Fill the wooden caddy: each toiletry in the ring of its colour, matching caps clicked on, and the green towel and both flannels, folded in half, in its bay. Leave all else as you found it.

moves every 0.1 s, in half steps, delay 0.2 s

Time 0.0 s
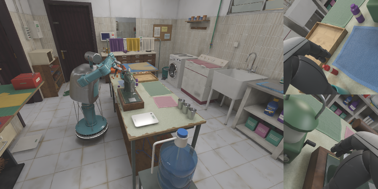C528 R429643643500600500600500499096t515488623i521606624m504606625e406603570 L410651744500600500400500501096t515512623i521394624m504394625e341648778

hold
R490500498500496500500t500506501i500494501m500494500
R472500497500490500500t500511501i500489501m500488500
R464498498500480500500t500511501i500488501m500488500
R463496502500474500500t500512500i500488500m500488500
R472488512500470500500t500512500i500489500m500488500
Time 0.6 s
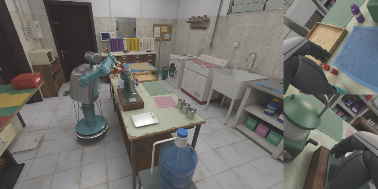C528 R426643643500600500600500504086t515496624i521597626m504598625e406603569 L410651744500600500400500501096t515512623i521394624m504394625e341648778

R480480521500468500500t500505500i500501500m500497500
R489468529500468502500t500512500i500494500m500496500
R495458530500468502500t500502500i500497500m500497500
R500458524500474500500t500504500i500497500m500495500
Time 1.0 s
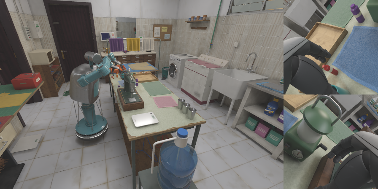C528 R420639647500600500596500529065t515508625i521588626m504588625e406603568 L410651744500600500400500501096t515512623i521394624m504394625e341648778

R499466518500482500500t500501500i500499500m500499500
R500480510500490500500t501517498i500490499m500495499
Rt500501500i500498500m500498500
R500498500t500505500i500496500m500496500
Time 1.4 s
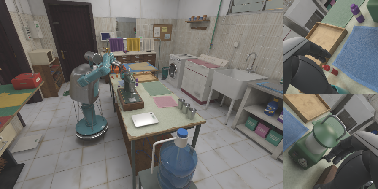C528 R420632651500600499591500542057t515512624i521584626m504584625e406602569 L410651744500600500400500501096t515512623i521394624m504394625e341648778

Rt499491500i500503500m500501500
Rt500494500m500501500
R500496500 L498494500
R498482500e498490502 L498482500e504490499
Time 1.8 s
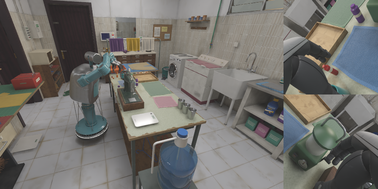C528 R420632651500600500590500543050t515515624i521580625m504581625e405602569 L410651744500600500400500501096t515512623i521394624m504394625e341648778

R496464501500500498500e491476503 L498464500500500498500e504474499
R494450501e488466502 L496450499e502460500
R496448499e488464502 L498448500e502452500
R502452500e488462502 L502450500e498450500
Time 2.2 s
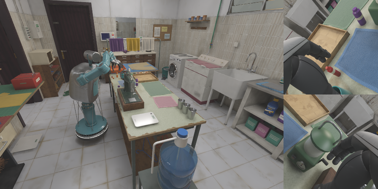C528 R419626651501600500590499543055t515512624i521581625m504582625e405599570 L410645744501600500400501501096t515512623i521394624m504394625e341646778

R502456500e488462500 L500456500e494450501
R500456500e486462500 L500456500e492450501
R502460500e488466500 L500460500e494454501
R502468500e490472500 L502468500e496464499
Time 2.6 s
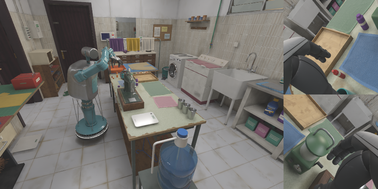C528 R419615651501600500590499543055t515512624i521581625m504582625e402591571 L410635744501600500400501501096t515512623i521394624m504394625e341635778

R502472500e492474499 L502470500e496466499
R502472500e492474499 L502472500e496466497
R504482499500500502500e494480497 L502482500500500502500e496476497
L502496500e502494498
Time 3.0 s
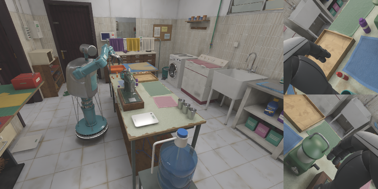C528 R420608651501600500590499543055t515512624i521581625m504582625e399584571 L410627744501600500400501501096t515512623i521394624m504394625e340626778

Le500500500
hold
hold
hold
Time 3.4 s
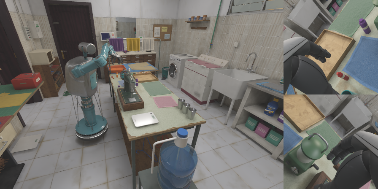C528 R420607651500600500590500543055t515512624i521581625m504582625e399582571 L411626744500600500400500501096t515512623i521394624m504394625e340623778

hold
R497502504504500503500
R492504509507500505500e499500494
R487504516511502510500e497496493
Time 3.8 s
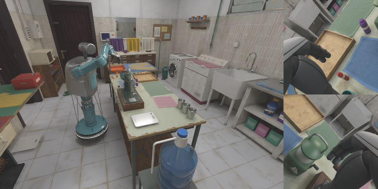C528 R420607651499600501590501543055t515512624i521581625m504582625e399582571 L410626744500600500400500501096t515512623i521394624m504394625e340623778

R480504521516502515500e495492493
R473506526521504520500e493490491
R469506531524506526500e493490491
R462504536529510533500e491488490
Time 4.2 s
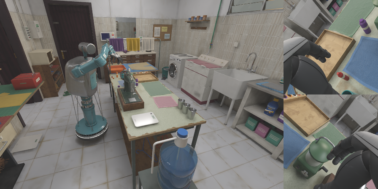C528 R416608655491599510591504542055t515512624i521581625m504582625e398581570 L410626744500600500400500501096t515512623i521394624m504394625e340623778

R459498542534514540500e490486488
R454490543537518547500e490488486
R456482544542522553500e488486484
R458472544545528560500e487486480
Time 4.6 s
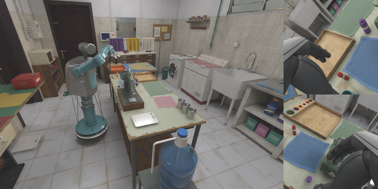C528 R407608665468589533591519537055t515512624i521581625m504582625e396578568 L410626744500600500400500501096t515512623i521394624m504394625e340623778

R467460543546534568500e485484479
R479448539549538575500e485484481
R498436534552544581500e483484479
R520424528553550588500e481484479
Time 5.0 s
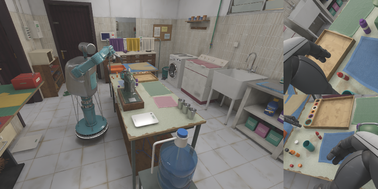C528 R398599676446551567582549528055t515512624i521581625m504582625e394575565 L410626744500600500400500501096t515512623i521394624m504394625e340623778

R544418515554554592500e479482478
R571416499558558594500e480484476
R594420481562562595500
R615428456565566596500
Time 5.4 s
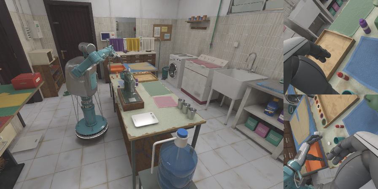C528 R405580681466486593548582530055t515512624i521581625m504582625e390571560 L410626744500600500400500501096t515512623i521394624m504394625e340623778

R633442430569568596500
R643454404574570593500
R647466378581572588500
R648472360588574581500
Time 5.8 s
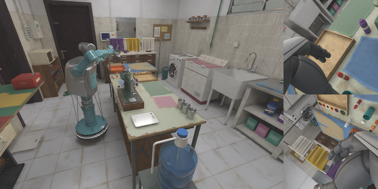C528 R434564669538442572509580559055t515512624i521581625m504582625e385568555 L410626744500600500400500501096t515512623i521394624m504394625e340623778

R641478353594574572500e498496502
R629484355595574564500e508500515
R607496367592570558500
R584518382588564555500
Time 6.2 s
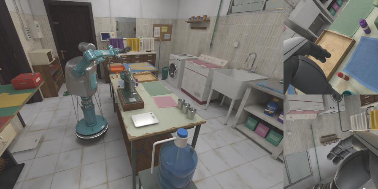C528 R470559631592462488522524594055t515512624i521581625m504582625e383567553 L410626744500600500400500501096t515512623i521394624m504394625e340623778

R561538397583560552500
R539554411577556551500
R520564428569552548500
R505570446563548547500
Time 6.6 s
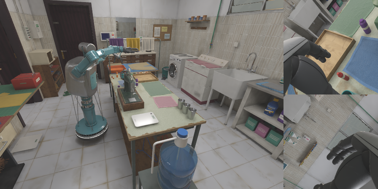C528 R483567608582513444557488581055t515512624i521581625m504582625e387569557 L410626744500600500400500501096t515512623i521394624m504394625e340623778

R492570462555544545500
R482564475548538542500
R478556486541532537500
R477546492535528534500
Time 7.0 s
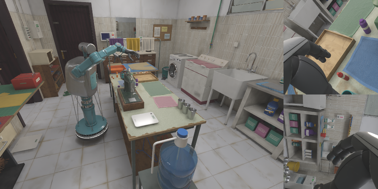C528 R481584597547564439586483548055t515512624i521581625m504582625e391572561 L410626744500600500400500501096t515512623i521394624m504394625e340623778

R478538498528522529500
R480528501520516524500
R484520499516512517500e501500504
R490512500511508510500e499496504
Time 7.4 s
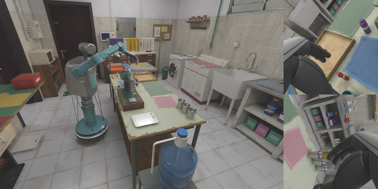C528 R475594596519585451596495528055t515512624i521581625m504582625e394575564 L410626744500600500400500501096t515512623i521394624m504394625e340623778

hold
hold
hold
R500500500
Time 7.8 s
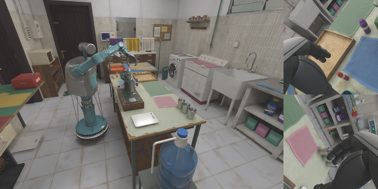C528 R473597597511589456597500523055t515512624i521581625m504582625e394575565 L410626744500600500400500501096t515512623i521394624m504394625e340623778

hold
B500500502
B500500508
B500500516
B500500523
B500500531
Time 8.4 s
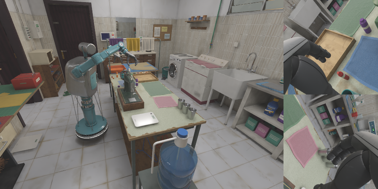C528 R474597598511589456597499524055t515512624i521581625m504582625e395575566 L409626745500600500400500500096t515512623i521394624m504394625e338623778

B500500538
B500500545
B500500551
B500500557
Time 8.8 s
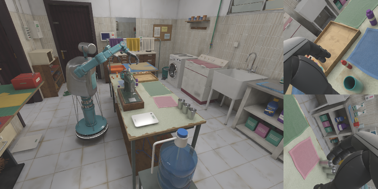C528 R477597613515589457594499533055t515512624i521581625m504582625e402575574 L399626754500600500400500491096t515512623i521394624m504394625e326623780

B500500562
B500500566
B500500570
B500500574
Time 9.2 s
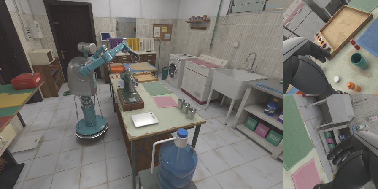C528 R480597643523589461587500549055t515512624i521581625m504582625e412575591 L379626767500600500403500474096t515512623i521394624m504394625e302623780

B500500578
B500500580
R500500500500500500500 B500500580
B500500580
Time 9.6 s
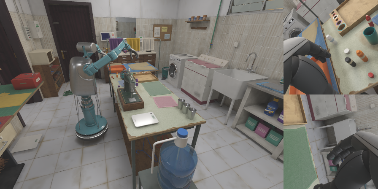C528 R475597681531589467574500567055t515512624i521581625m504582625e421575615 L349626780500600500412500453096t515512623i521394624m504394625e271623774

B500500581
R498500500500500500500 B500500580
L500500500 B500500578
B500500576
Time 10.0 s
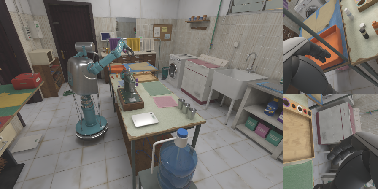C528 R458597726539589476552500585055t515512624i521581625m504582625e424575651 L309626785500600500429500430096t515512623i521394624m504394625e232623755

B500500573
B500500568
B500500564
B500500559
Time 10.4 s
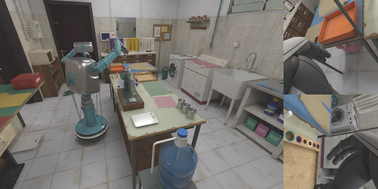C528 R438597754543589485534500594055t515512624i521581625m504582625e421575670 L280626781500600500445500417096t515512623i521394624m504394625e213623740

B500500553
B500500547
B500500541
B500500534
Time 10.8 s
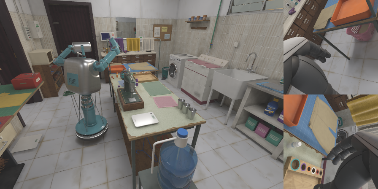C528 R415597775545589493516500599055t515512624i521581625m504582625e414575690 L255626773500600500461500408096t515512623i521394624m504394625e197623720

B500500527
B500500519
B500500511
hold
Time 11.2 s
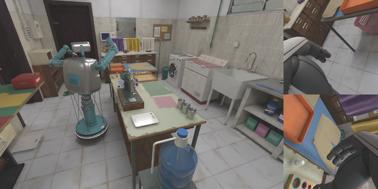C528 R400597786546589498505500600055t515512624i521581625m504582625e408575701 L241626766500600500471500404096t515512623i521394624m504394625e189623707

hold
hold
hold
R498502500t500501500i500499500
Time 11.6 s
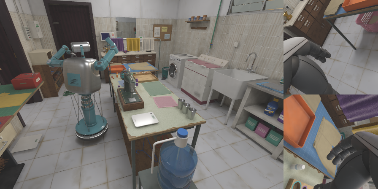C528 R397597788545589499503500600055t515512624i521581625m504582625e407575703 L238626764500600500473500404096t515512623i521394624m504394625e188623705

R493516505500502498500t500503500i500498500m500499500
R486534510499502494500t500511500i500494500m500497500
R477556515499504492500t500503500i500499500m500499500
R471570518500504490500t500509499i500494500m500496500
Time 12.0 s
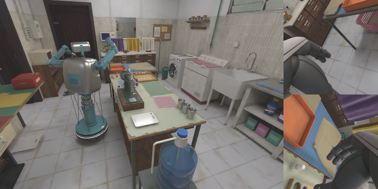C528 R396599788546589499504500600052t515513624i521580625m504582625e407576704 L238626764500600500473500404096t515512623i521394624m504394625e188623705

R470580520500504488500t500496500i500502500m500499500
R472582520500504488500
R479582519500504490500e476526524
R481582517499504492500
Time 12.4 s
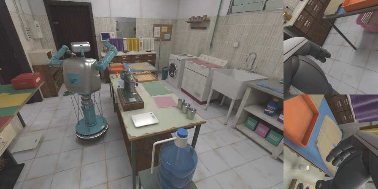C528 R391612791553585497506500600042t515520624i521576625m504578625e404581708 L238626764500600500473500404096t515512623i521394624m504394625e188623705

R486582514499504492500
R488586512499504492500
R492586513499502494500
R496586512499502494500
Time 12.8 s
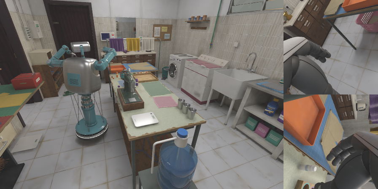C528 R387630795558581494509500600049t515515624i521579625m504579625e399588714 L238626764500600500473500404096t515512623i521394624m504394625e188622705

R500584510501502494500e488540514
R503586509501502496500e488540512
R507584507501502496500e490542511
R509580506
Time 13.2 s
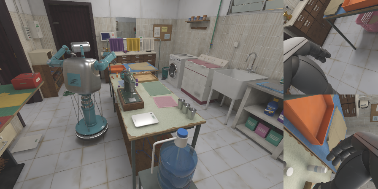C528 R387648797562578493511500599049t515515624i521579625m504579625e396597718 L238626764500600500473500404096t515512623i521394624m504394625e188623705

R510562504498500498500
R508538503
R504516501
R500506498
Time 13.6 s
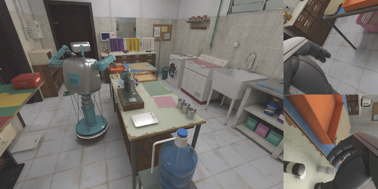C528 R388664799564576492513500599049t515515624i521579625m504579625e394606720 L238626764500600500473500404096t515512623i521394624m504394625e188623705

hold
hold
R502510500
R506524501
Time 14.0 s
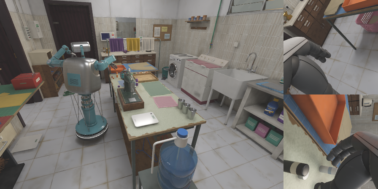C528 R389667799564576492512500599049t515515624i521579625m504579625e394608720 L238626764500600500473500404096t515512623i521394624m504394625e188623705

R508540499502502500500
R509548497
R509554497
R508552499
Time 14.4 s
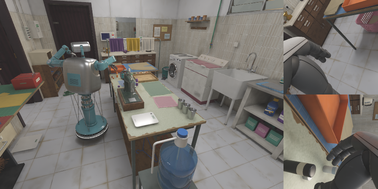C528 R390673798564577492513500599049t515515624i521579625m504579625e394611720 L238626764500600500473500404096t515512623i521394624m504394625e188623705

R504540501
R500524500e494508501
R500512500
hold
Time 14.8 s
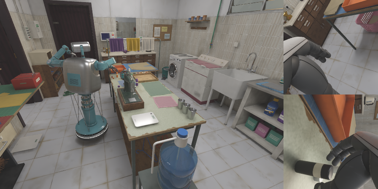C528 R391683798564577492513500599049t515515624i521579625m504579625e393617720 L238626764500600500473500404096t515512623i521394624m504394625e188623705

hold
hold
Rt500505500i500495500m500495500
hold
Rt500505500i500495500m500495500
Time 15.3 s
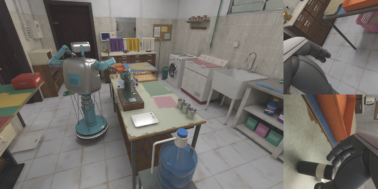C528 R391683798564577492513500599049t515515624i521579625m504579625e393617721 L238626764500600500473500404096t515512623i521394624m504394625e188623705

Rt500504500i500495500m500495500
Rt500504500i500495500m500495500
Rt500504500i500495500m500495500
Rt500504500i500495500m500495500
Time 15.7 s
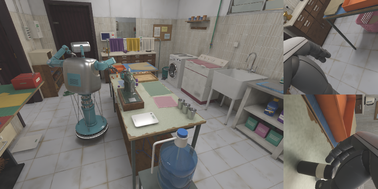C528 R391683798564577492513500599035t515521624i521572625m504571625e393617721 L238626764500600500473500404096t515512623i521394624m504394625e188623705

Rt500504500i500495500m500495500
Rt500504500i500495500m500495500
Rt500505500i500495500m500495500
Rt500505500i500495500m500495500
